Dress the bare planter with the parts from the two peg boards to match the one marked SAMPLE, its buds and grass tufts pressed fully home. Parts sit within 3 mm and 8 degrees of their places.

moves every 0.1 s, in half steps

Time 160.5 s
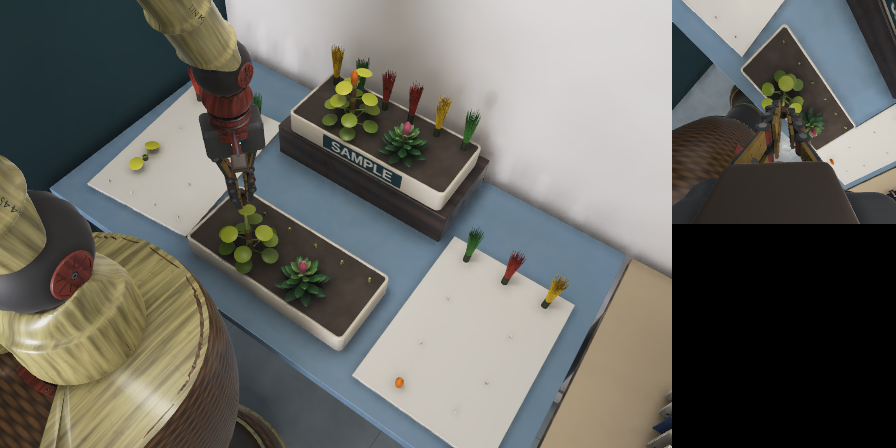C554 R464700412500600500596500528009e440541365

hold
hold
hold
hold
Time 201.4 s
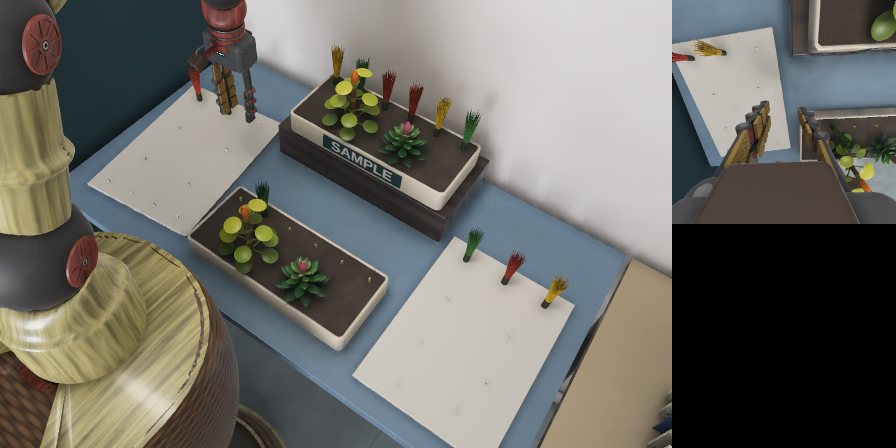C554 R454712478500600499581499441045e440565409

R466522599
R468522597
R468522597
R468524597
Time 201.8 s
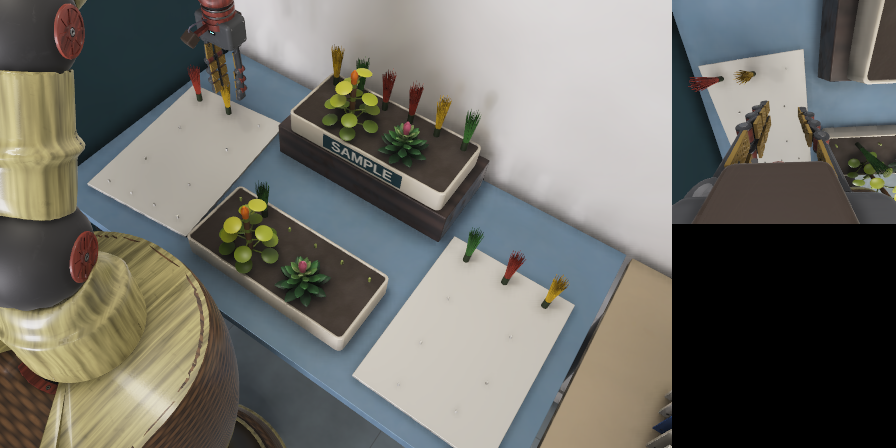C554 R446717501500600498581499441045e436578422

R470526593
R474524577
R481522559
R489516532
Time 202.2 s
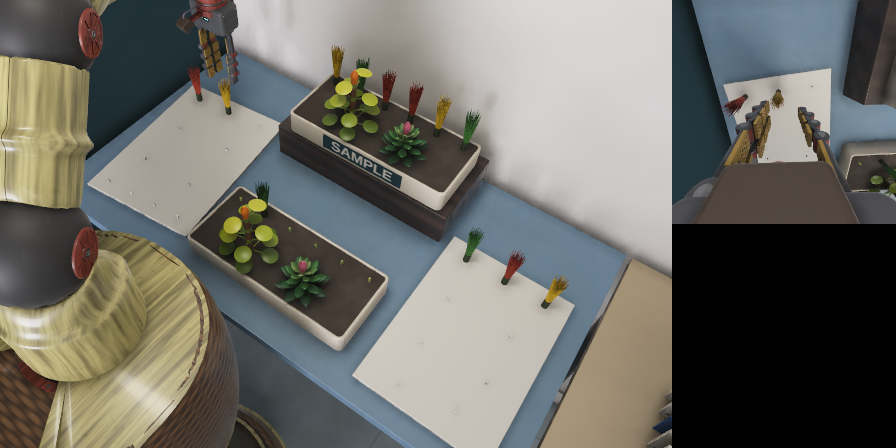C554 R440723519500600498581499442045e433593432

R498510510
R502502499
Re498522501
hold
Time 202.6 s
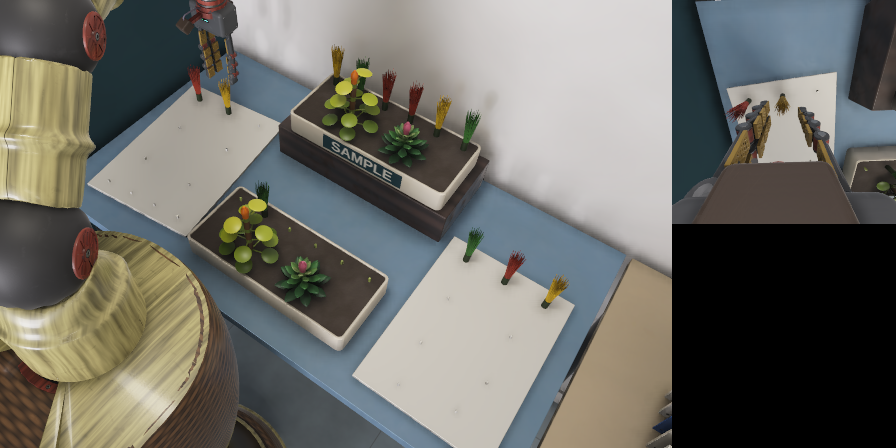C554 R440725520500600499581500442045e433596433

hold
R497508497
R495522497
R496536495
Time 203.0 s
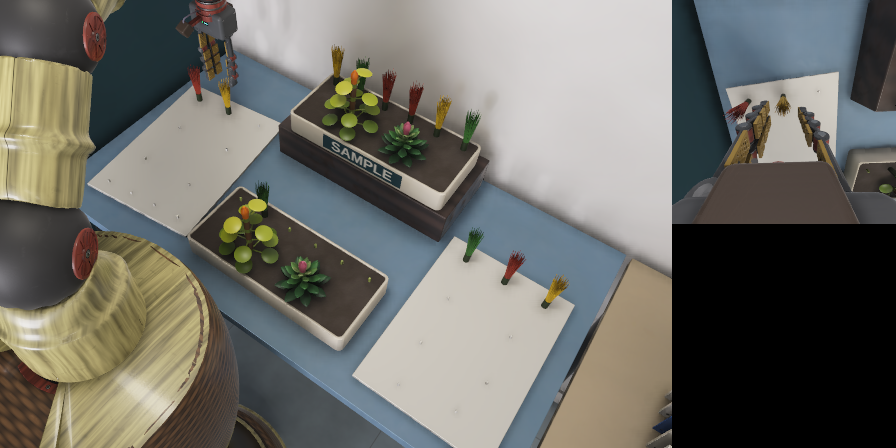C554 R439728520500600499581500441045e433598434

R499540498502500499500
R500532497
R501518494
R500504497
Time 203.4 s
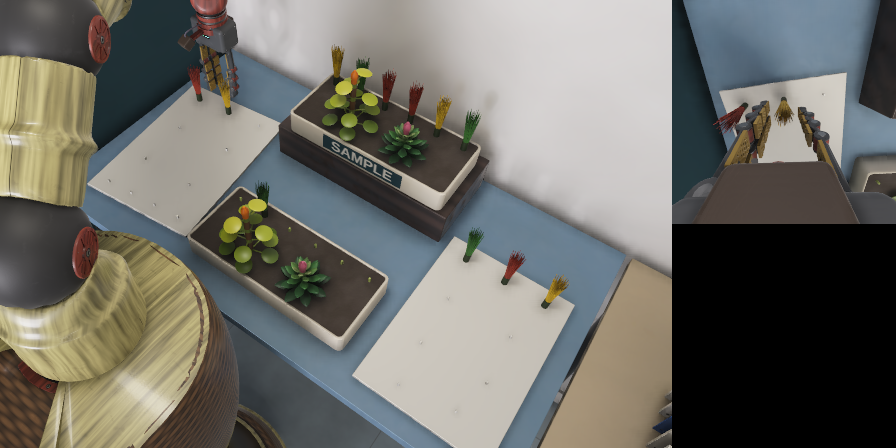C554 R439736520500600500581500441045e432603435

hold
hold
R500496497500500500460
R502496496500500500460
R502496496500500500460
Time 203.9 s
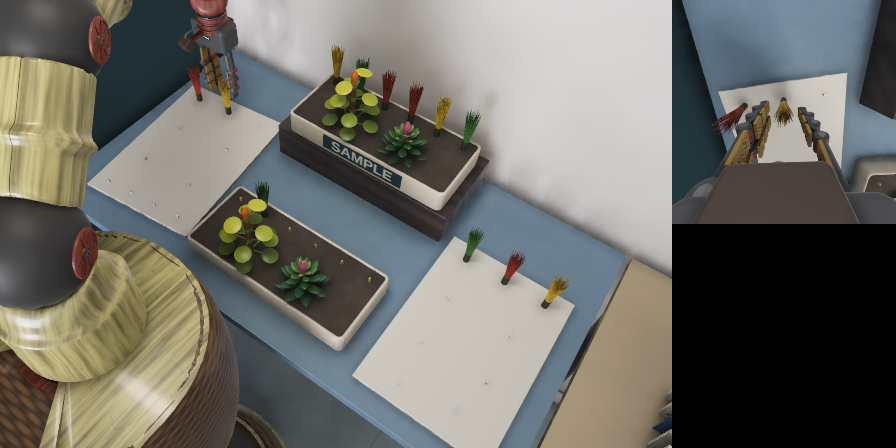C554 R439736520500600500581500441045e433603435

hold
hold
R500496497501500502460
R500496497501500502465
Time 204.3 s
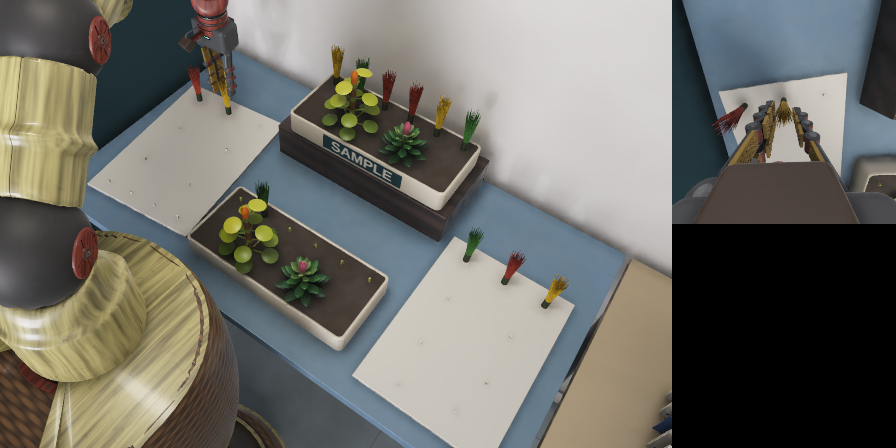C554 R439736520500600500581500441027e433603435

hold
hold
hold
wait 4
R499494496
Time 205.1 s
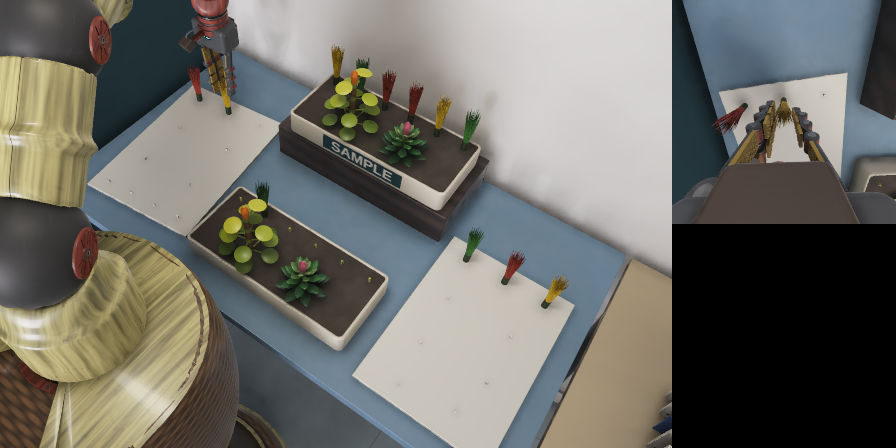C554 R439736520500600500581500441026e433603435

hold
hold
hold
R500486497
R501472494500502500500
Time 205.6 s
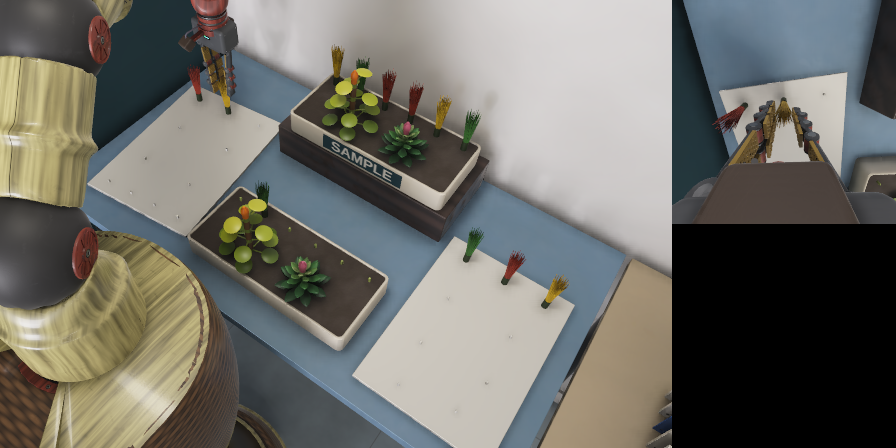C554 R439735520500600500581500441026e433602435

R503452482500504500500
R507440464500508500500
R513440436500516500500
R517448412499522498500
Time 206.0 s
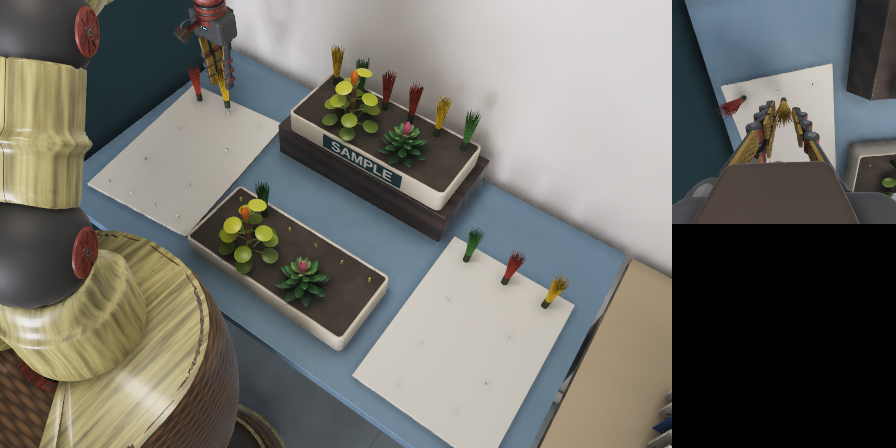C554 R441725513500600501577501436026e433589429

R521456401497520500500
R522464400497518500500
R523472397498516501500
R521474396498514501500
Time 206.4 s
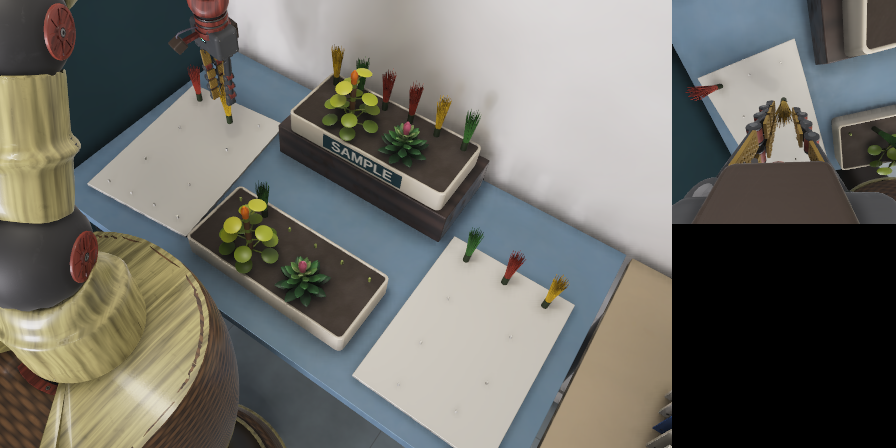C554 R445717491500600501567501426026e436573416

R521476396497514500500
R521478396497516500500
R523478394497516500500
R523478394497514500500
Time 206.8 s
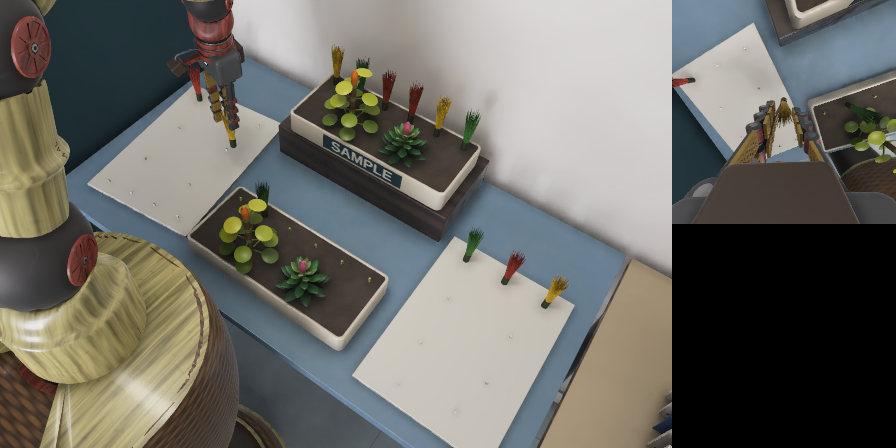C554 R450713469500600501558501419026e438561403

R521482396497514500500
R521484398498518501500
R518490414498520501500
R514496435499520498500
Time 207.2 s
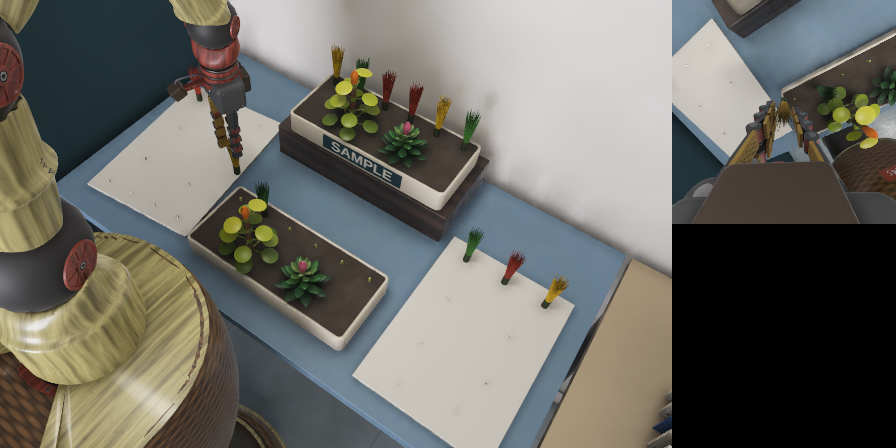C554 R455710448500600501547501412026e440553391

R507504461497514500500
R503506485
R502504496499502498500
R500500497
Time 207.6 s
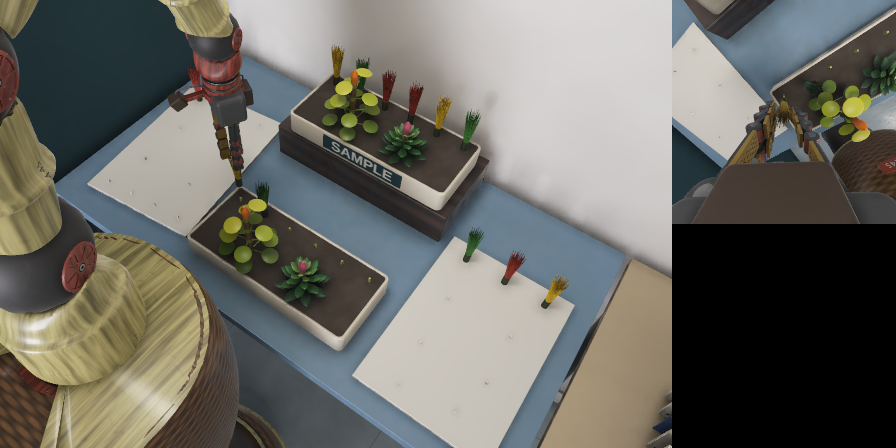C554 R456711443500600500541500409026e441553390

hold
hold
hold
hold
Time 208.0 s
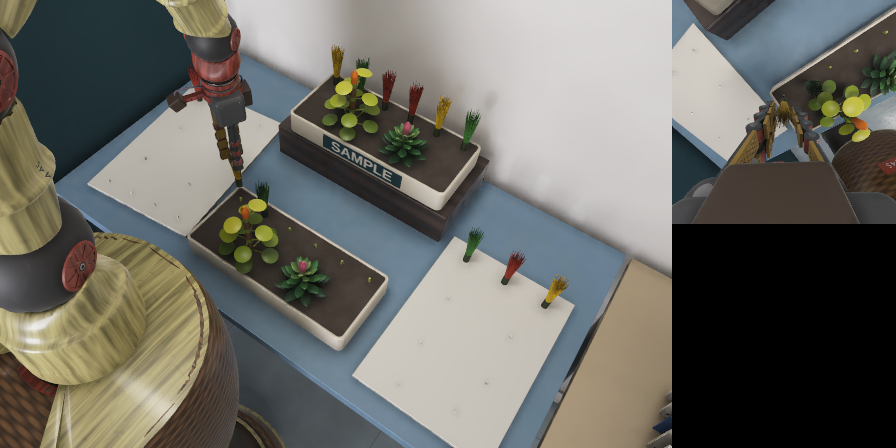C554 R456711443501600500541500409026e441553390

hold
hold
R499510496
R499522496
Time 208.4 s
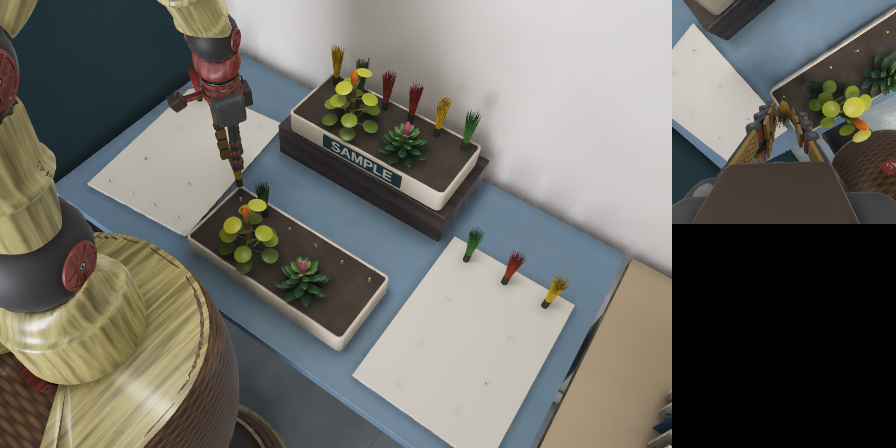C554 R456712443501600500541500409026e441554391

R498534494501500502500
R497536497
R499530496
R500518497
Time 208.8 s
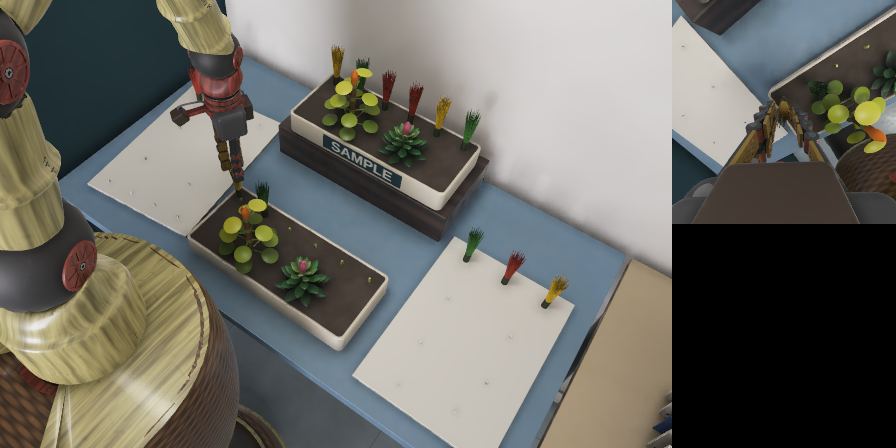C554 R456720443500600500541500409026e442559395

R499512496
R499510496
hold
hold
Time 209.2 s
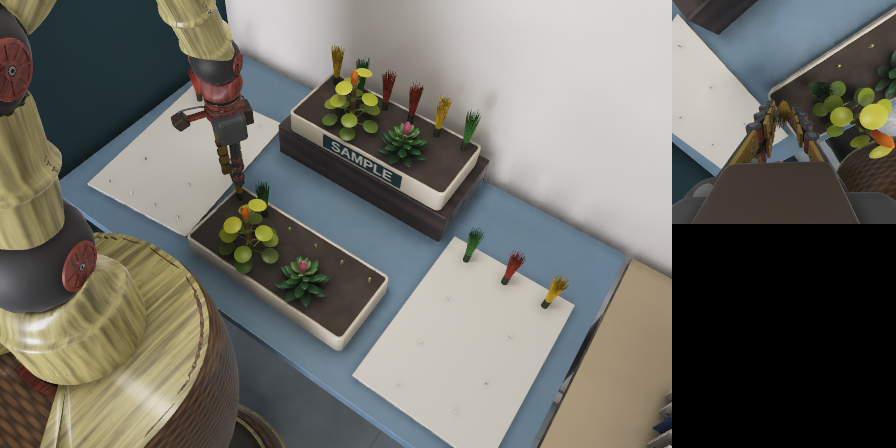C554 R456722443500600500541500409026e442560396

R500502497
hold
hold
hold
R499506496
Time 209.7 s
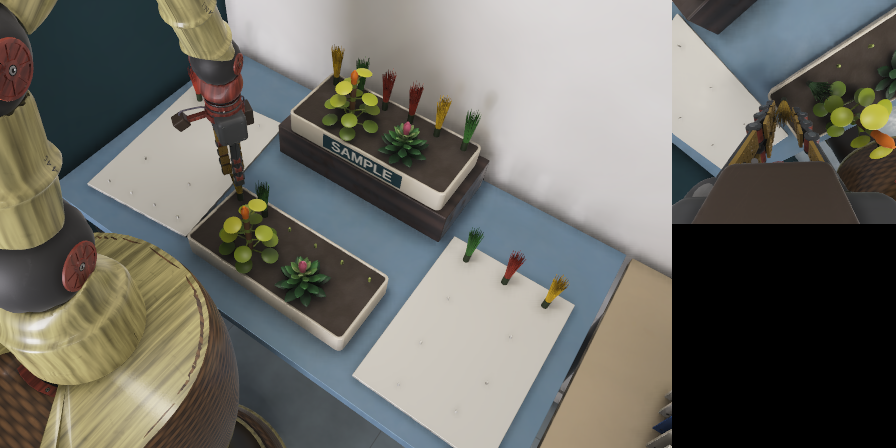C554 R456723443500600500541500409026e442560396

R499512496
R498518494
R499522493
hold
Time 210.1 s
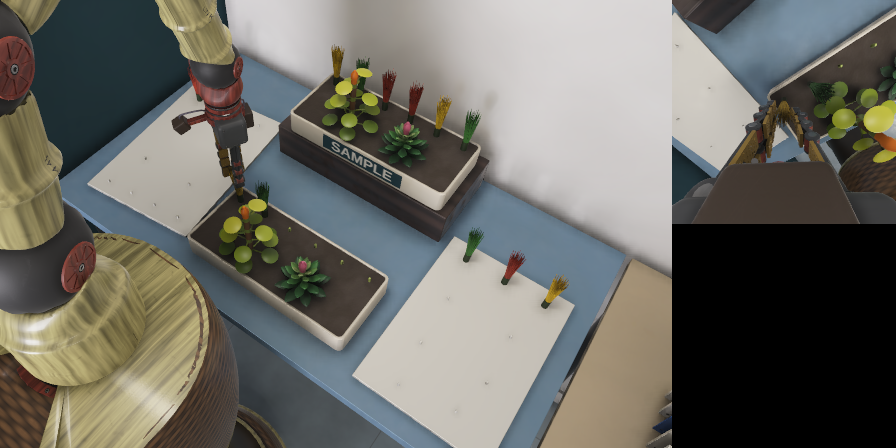C554 R456724443500600500541500409026e443562397

hold
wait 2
R499504496
R500494497
hold
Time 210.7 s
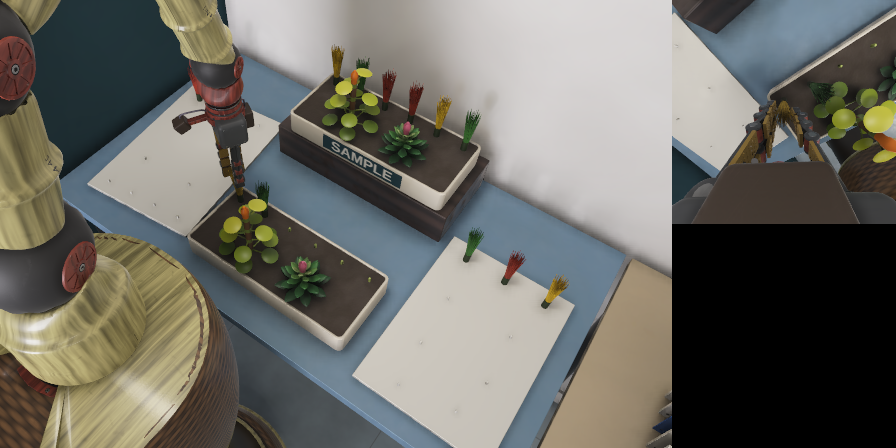C554 R456724443500600500541500409026e443562397

hold
hold
hold
R500494497
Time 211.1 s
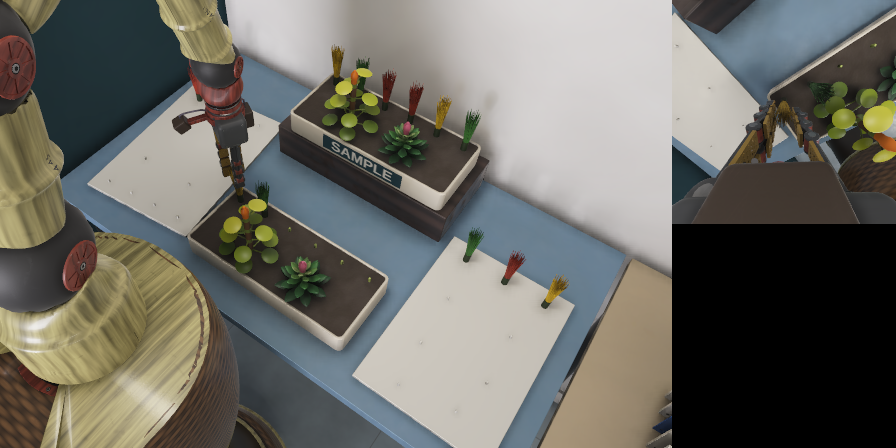C554 R456724443500600500541500409026e443561397

hold
hold
hold
R500494497500500500520
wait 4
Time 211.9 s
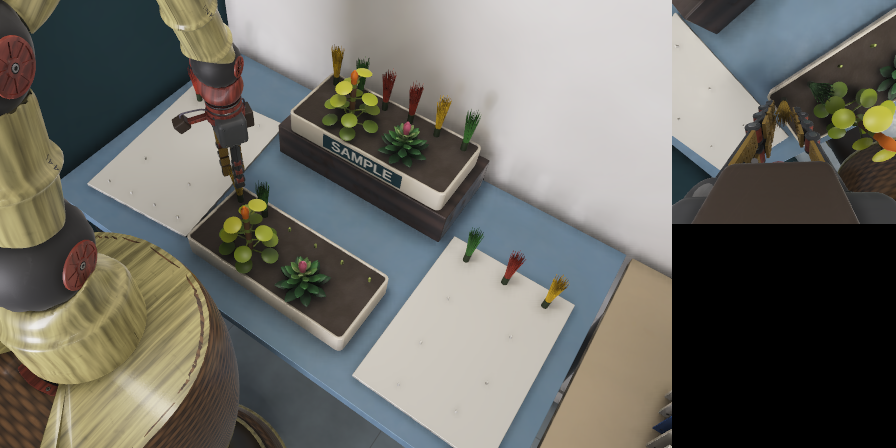C554 R456724443500600500541500409031e443561397

hold
hold
hold
hold
hold
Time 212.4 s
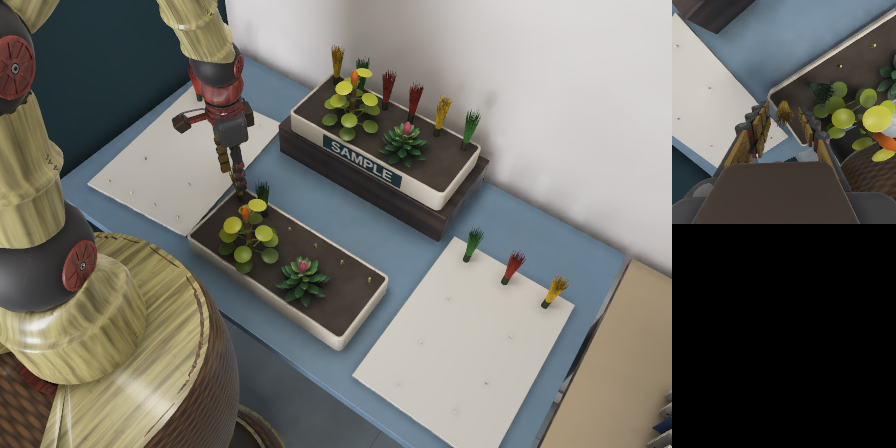C554 R456724443500600500541500409046e443561397

R500486497
R499470498
R497446505
R493430516
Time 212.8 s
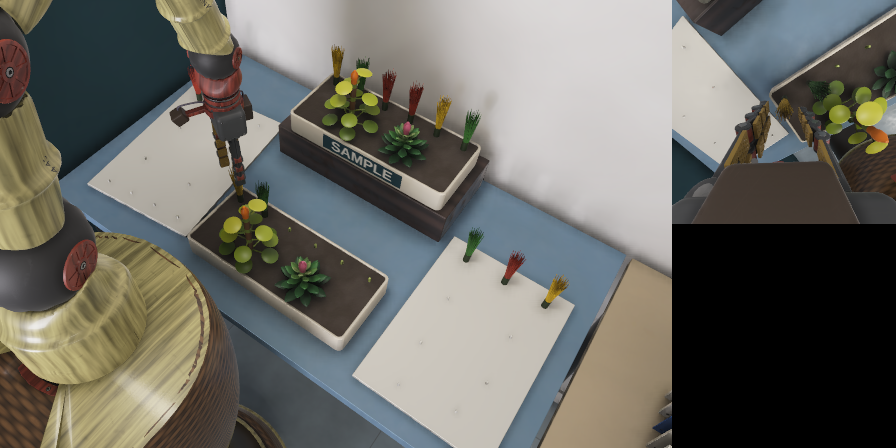C554 R455718443500600500541500409046e441557394

R482432545500494500500
R474446570500490500500
R468466587500488500500
R464486593498486501500
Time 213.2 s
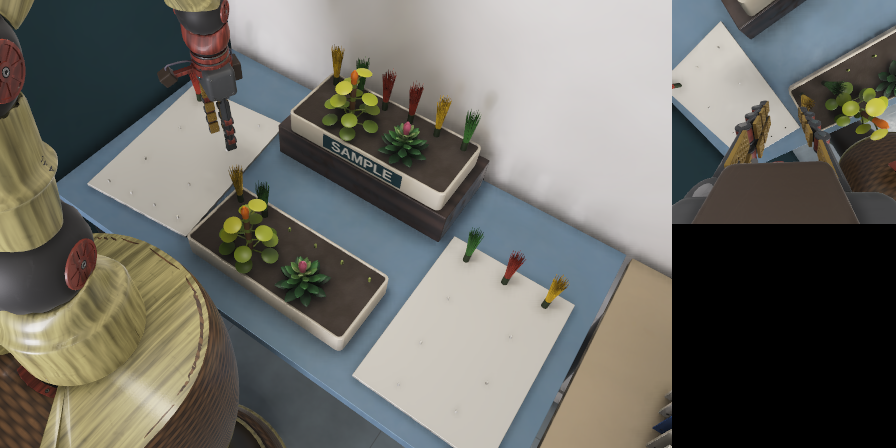C554 R450707457501600501546500411046e437554395

R464502593498486501500
R464508593500488500500
R464512590503490500500
R463516588503490500500
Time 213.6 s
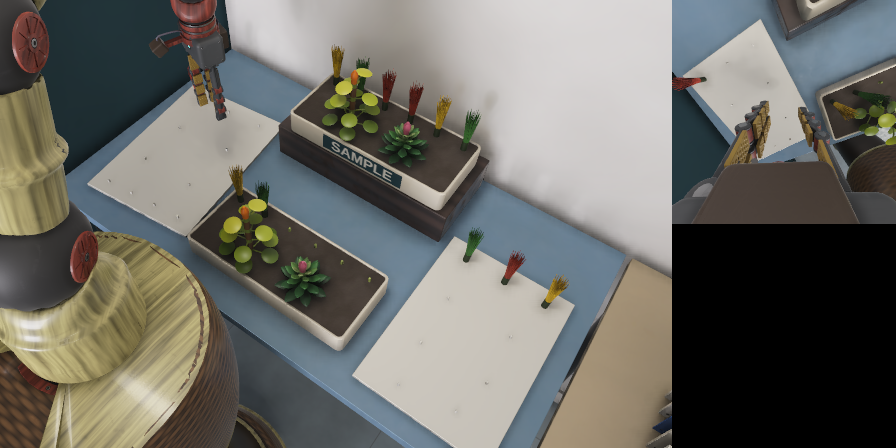C554 R442709478501600499555499416046e433562408

R463518588503488500500
R464518590503488500500
R466518592503490500500
R466518592503492500500
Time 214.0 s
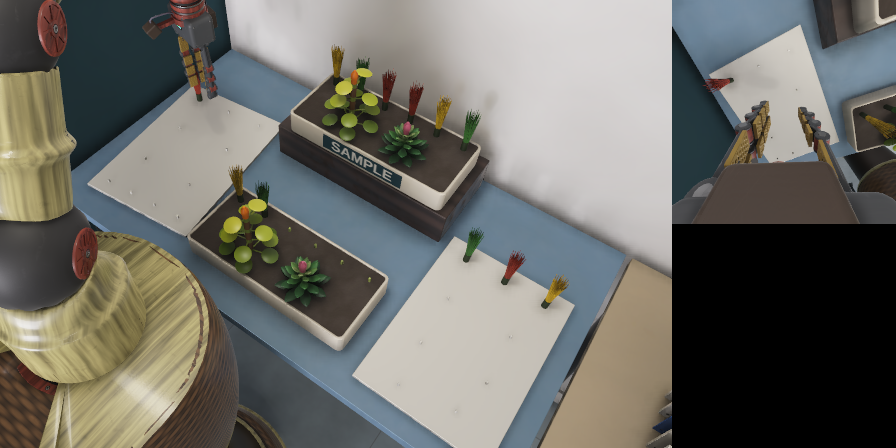C554 R433714499501600499561499421046e429574420

R464520590504492502500
R464520590504492502500
R465520587503490500500
R467522583503490500500
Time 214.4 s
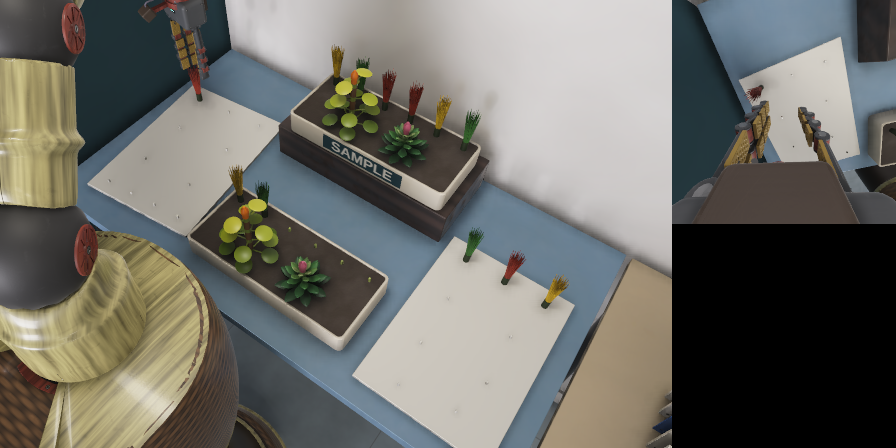C554 R425719519500600499567499425046e425590432

R473522568503488500500
R480520549503488500500
R490514526503492500500
R499508506
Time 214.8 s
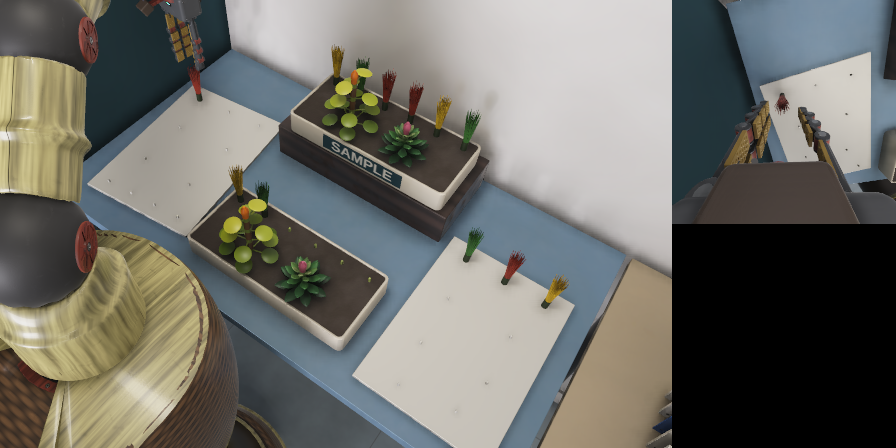C554 R420725531500600499572499431046e422604438

R503502497
hold
R500496497
hold
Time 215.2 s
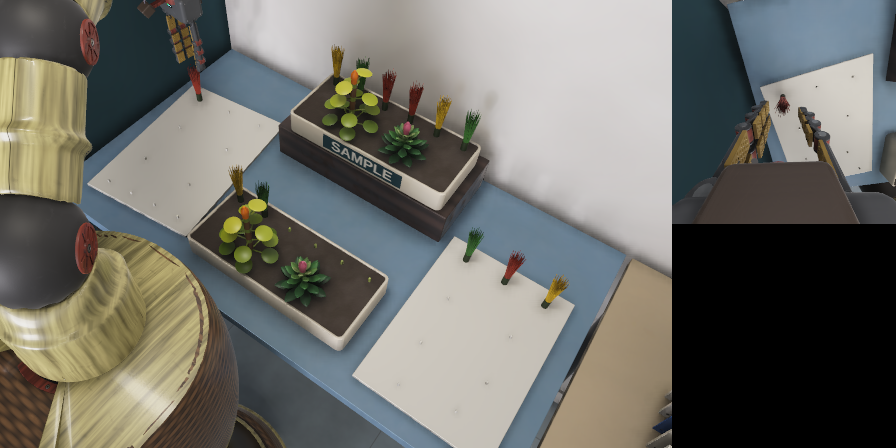C554 R420725531500600500572500431046e422605438

R500498497
R499508496
R496520495
R496534495
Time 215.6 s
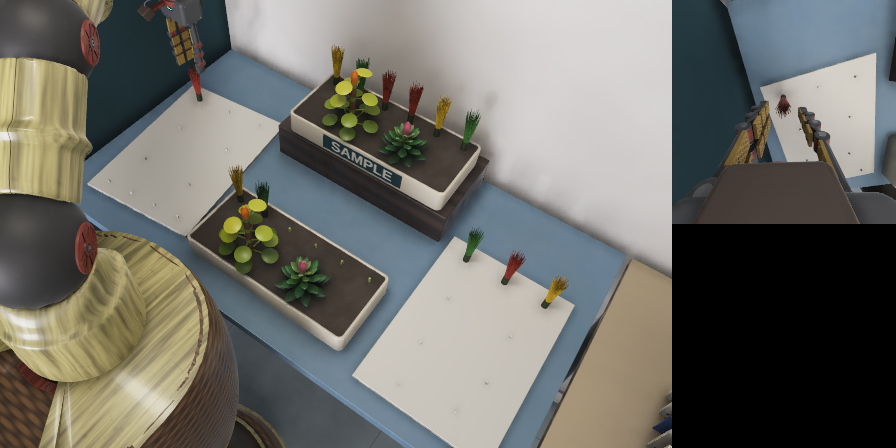C554 R420728531500600500572500431046e422606438

R500540497
R500534497
R500518497
R500502497
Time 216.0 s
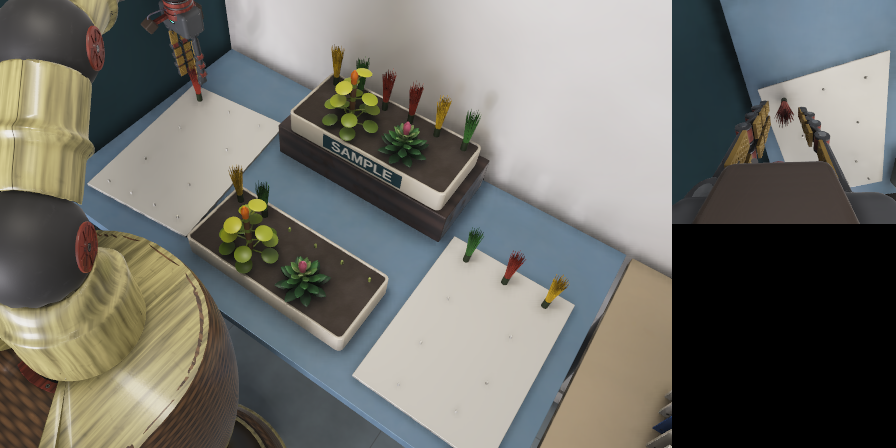C554 R420736532500600500572500431046e422612440

R501498494
R501496494501500502460
R501496494500500500460
R502496496500500500460
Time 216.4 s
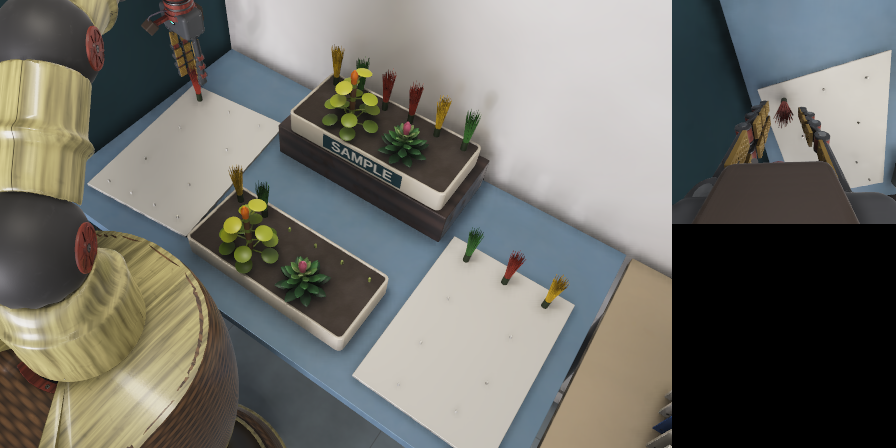C554 R420736531500600500572500431046e422612440

R500496497
hold
R499494496500500500460
hold
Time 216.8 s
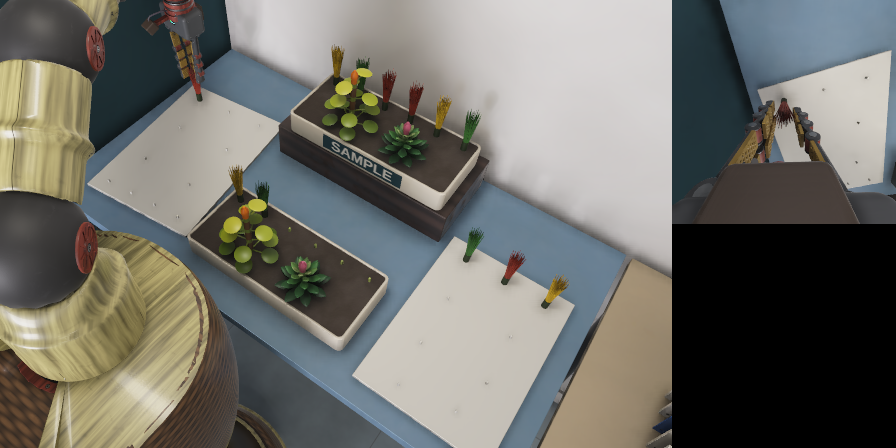C554 R420736531500600500572500431028e422612440

hold
hold
hold
hold
hold
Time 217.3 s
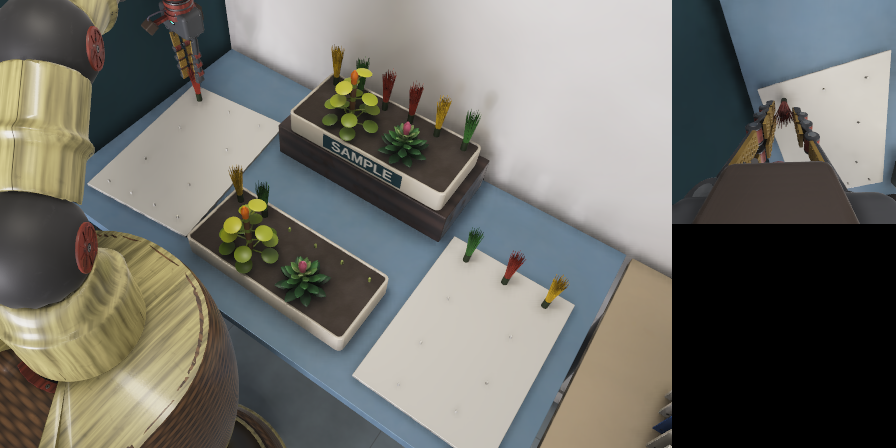C554 R420736531500600500572500431027e422612440

R502484496
R502472493
R509460480500508500500
R522458460500516500500
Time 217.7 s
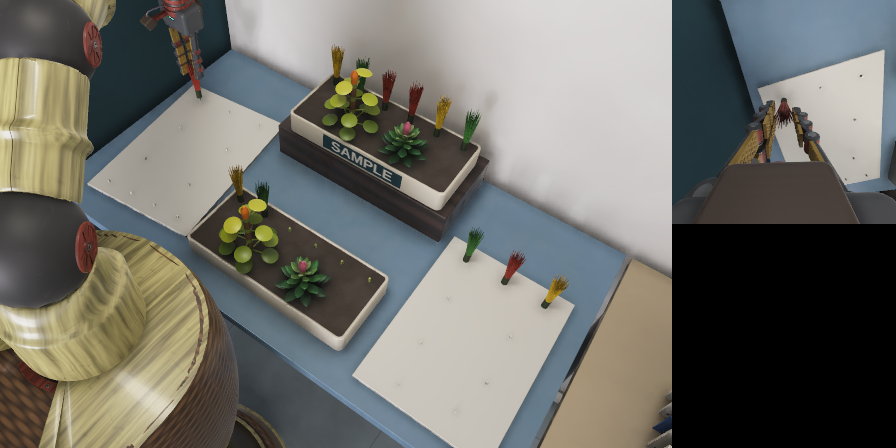C554 R420732530500600500571500429027e422607438

R536454436500518500500
R546452417500518500500
R550454409498516501500
R551458408497514500500
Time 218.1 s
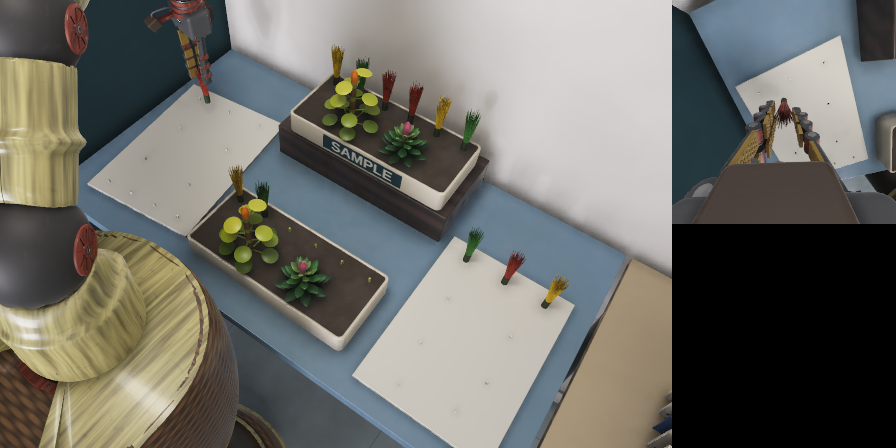C554 R430722514500600501561501420027e428588429

R551462408497514500500
R553462406497514500500
R552462405497516500500
R552462405497518500500
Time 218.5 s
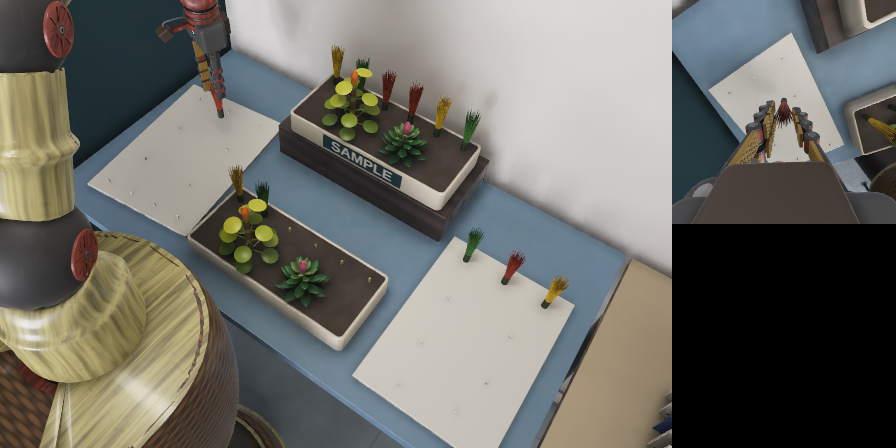C554 R441715494500600501551501414027e433572417

R555462405497518500500
R553462406497520500500
R553462406497520500500
R553462406499518498500
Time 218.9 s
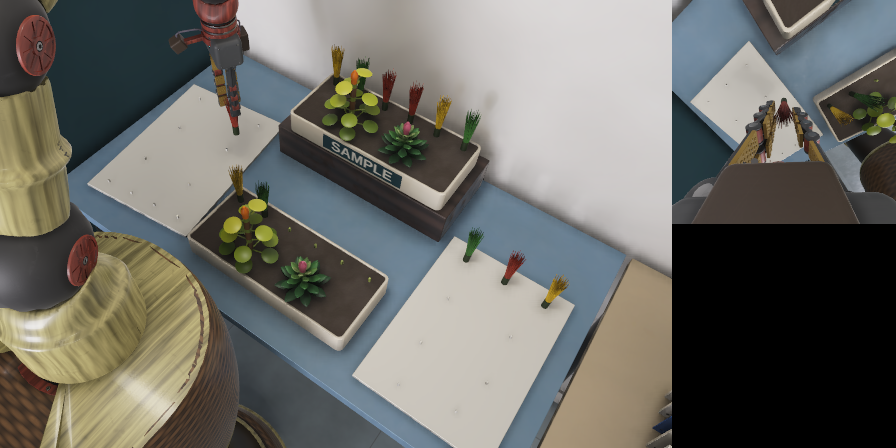C554 R453707474500600501538501408027e439560404

R553462406497518500500
R553462406497520500500
R555462405497518500500
R555464405497518500500
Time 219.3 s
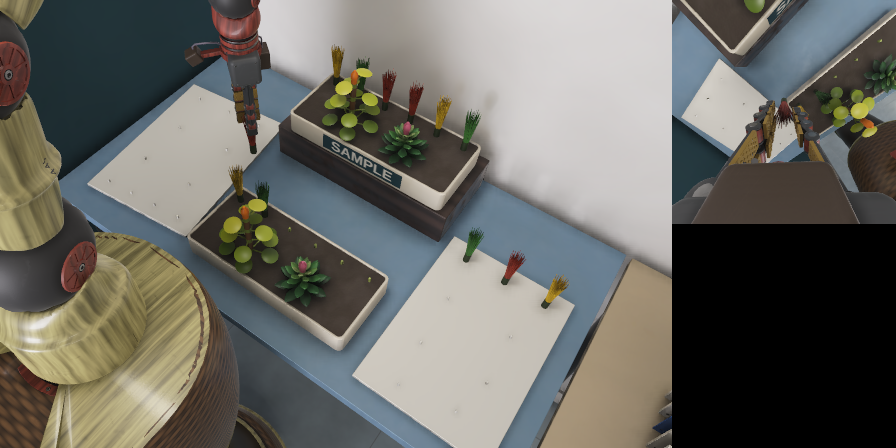C554 R465700454500600501525501403027e443550389

R555470405499518498500
R556478404499520498500
R553494403497522500500
R551512410497524500500
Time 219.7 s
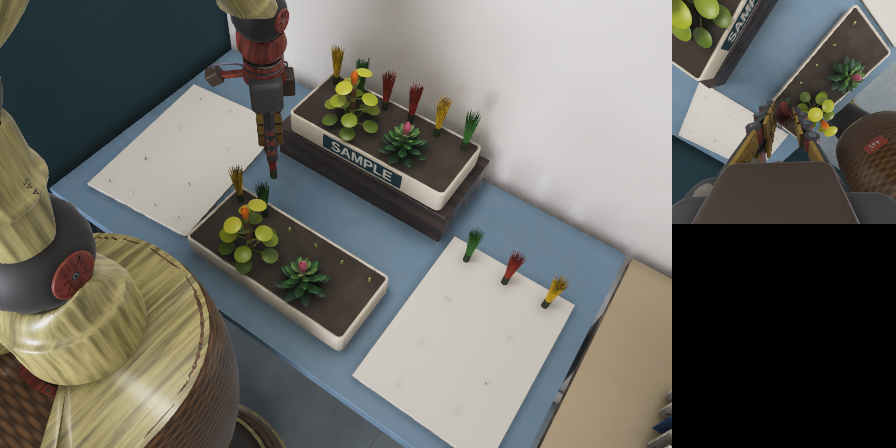C554 R477695433500600501510501401027e447543376

R539538433497516500500
R524556460499506498500
R512558483
R503548495
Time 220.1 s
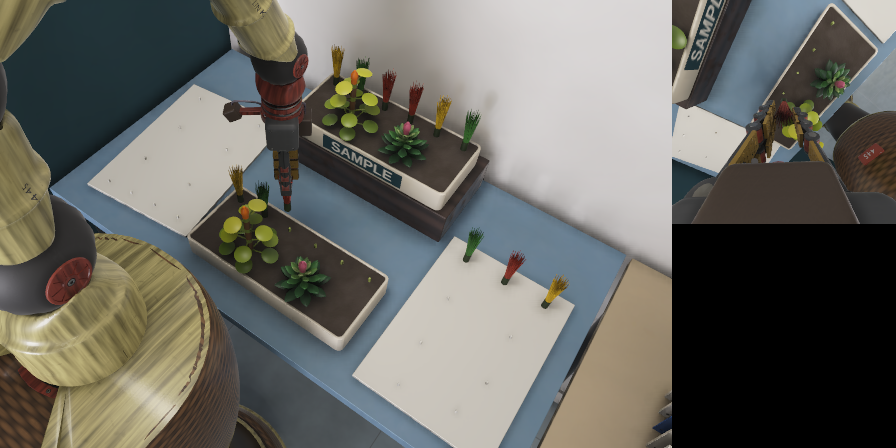C554 R483706424500600500503500400027e453548377

R500532497
R499518496
R500504497
hold
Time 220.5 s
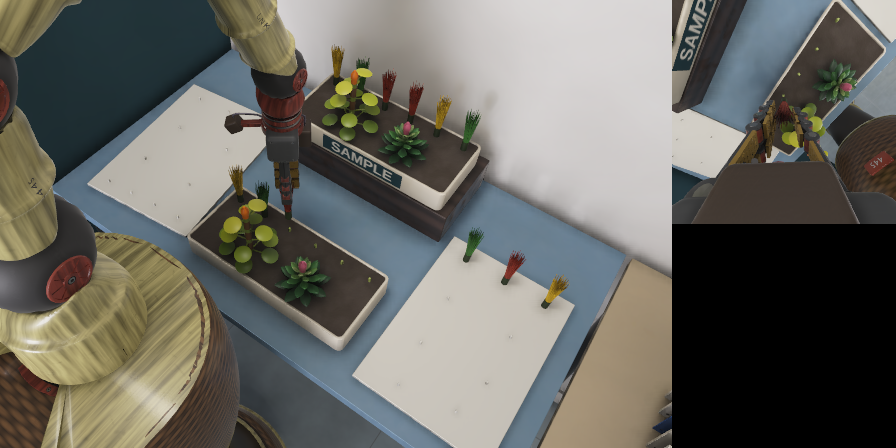C554 R483711424500600500503500400027e455551380

hold
R502498499
hold
hold
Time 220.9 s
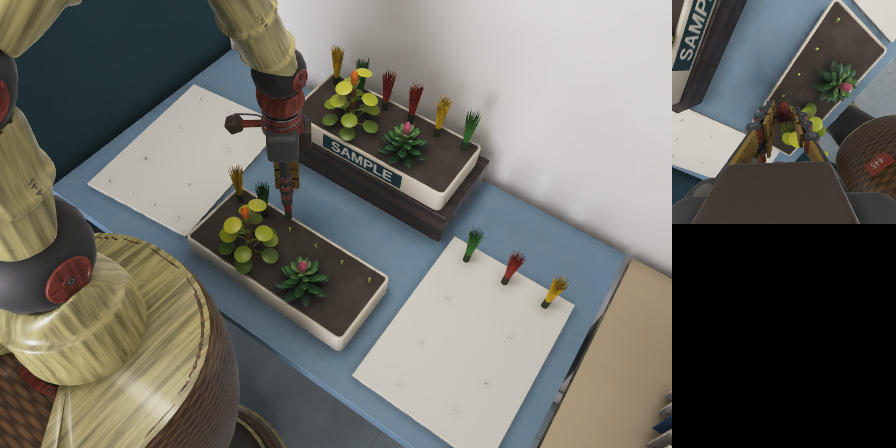C554 R483712424500600500503500400027e455551380

hold
R500498497
hold
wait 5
R500510497
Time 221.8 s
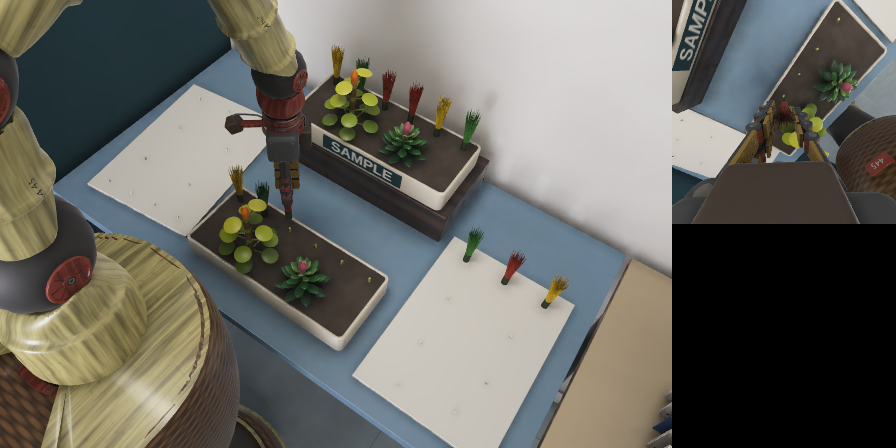C554 R483712424500600500503500400027e455551380

R502522499
R502532499
R500536497
R499530496
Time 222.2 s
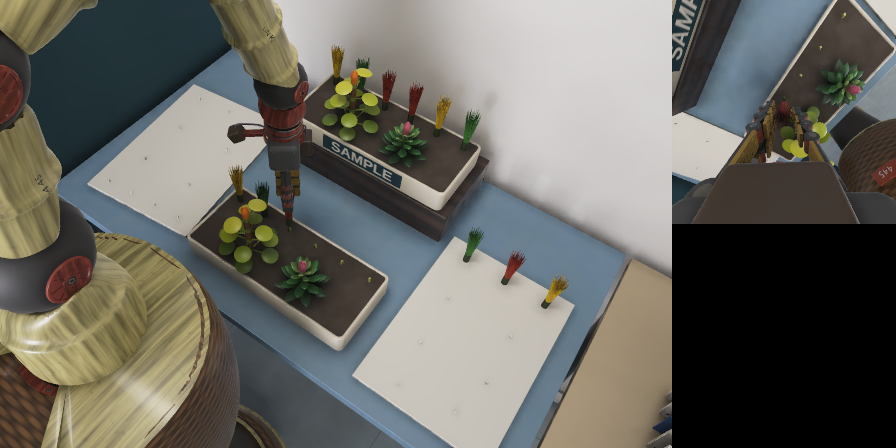C554 R483719424500600499503499400027e458556385

R500518497
R499512496
R499510496
R500506497
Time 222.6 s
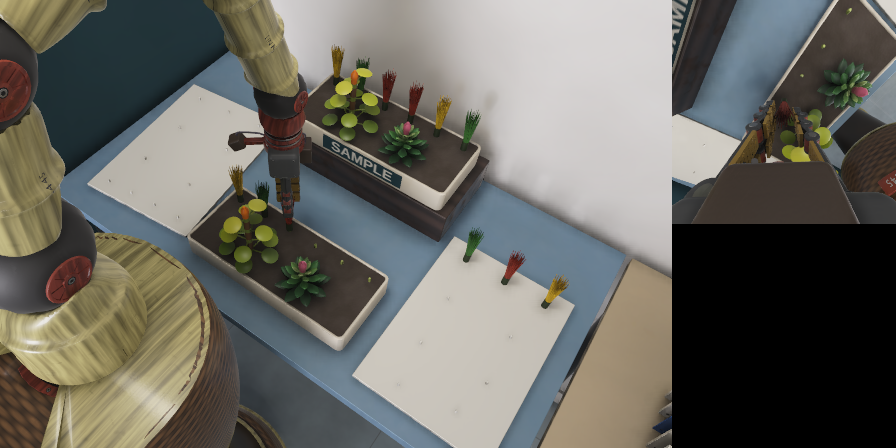C554 R483722424501600500503500400027e459558386

hold
hold
hold
hold
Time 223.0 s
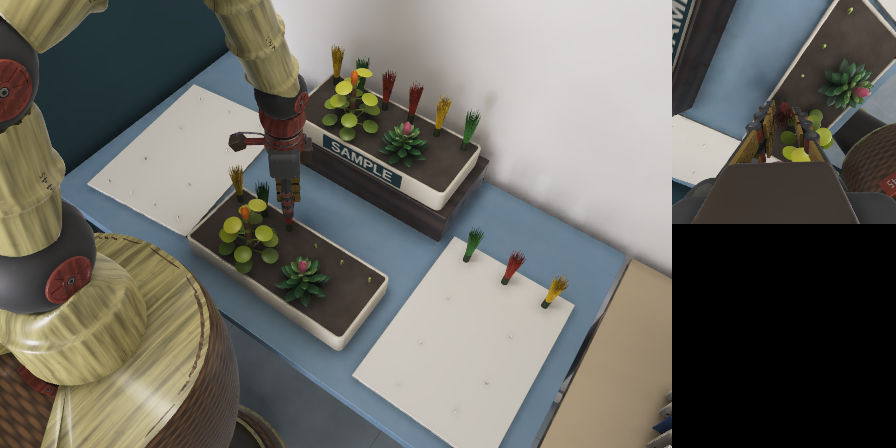C554 R483723424500600500503500400027e459559386

hold
R499508496
R498514494
R498518494
